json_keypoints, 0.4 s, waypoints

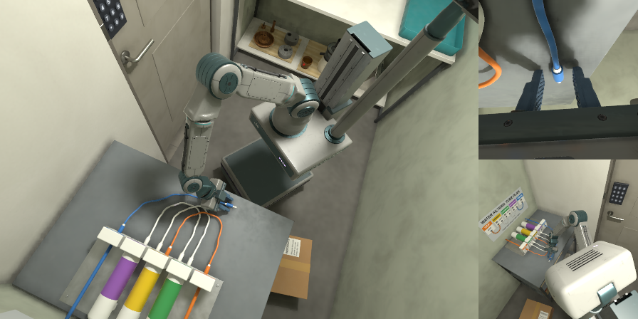R 452 165 18, -41 48 -78, -75 -66 -1, 35. Base. Camera 598 305 1004, -27 -26 -93, -85 52 10
{"arm": {"points": [500.6, 107.0, 111.4, 472.2, 182.8, 18.6, 431.0, 146.9, 18.0]}, "base": [0.0, 0.0, 0.000]}

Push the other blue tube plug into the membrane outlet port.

{"arm": {"points": [500.4, 107.3, 111.1, 459.0, 171.7, 18.1, 444.0, 158.5, 17.9]}, "base": [-0.2, 0.0, 0.000]}
